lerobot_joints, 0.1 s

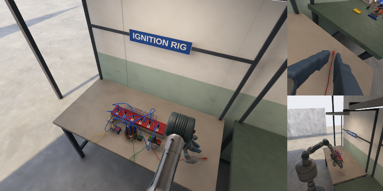R joints 19 58 104 -95 44 -27, 534 -357 125, 4 -75 -66, -99 -9 4, 17. Torso joints 330. Base. Camera 14 11 1179, 70 4 -71, 7 -100 2
{"j1.pos": 19.2, "j2.pos": 58.3, "j3.pos": 103.6, "j4.pos": -95.5, "j5.pos": 44.2, "j6.pos": -27.4, "grip.pos": 18, "t1.pos": 329.9, "forward.pos": 0.0, "left.pos": 0.0, "turn_left.pos": 0.0}

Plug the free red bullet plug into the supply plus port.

{"j1.pos": 20.8, "j2.pos": 65.5, "j3.pos": 100.6, "j4.pos": -107.6, "j5.pos": 54.1, "j6.pos": -19.1, "grip.pos": 18, "t1.pos": 329.9, "forward.pos": 0.0, "left.pos": -0.2, "turn_left.pos": 0.0}
